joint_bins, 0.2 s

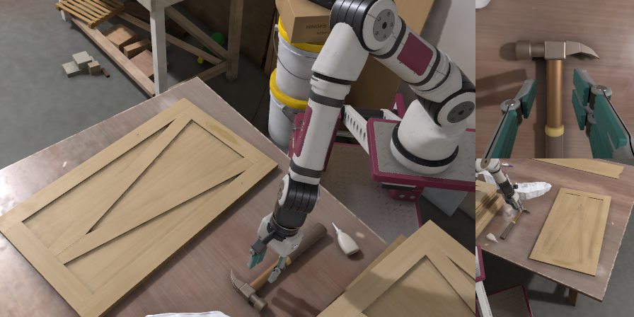R joints 68 44 28 113 -56 24 -137, 626 -385 76, 13 -16 -98, -66 -75 3, 43. Torso joints 418. Camera 1249 -463 1145, -66 -1 -75, -9 99 7

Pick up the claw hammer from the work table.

146 149 149 109 151 156 96 91 128
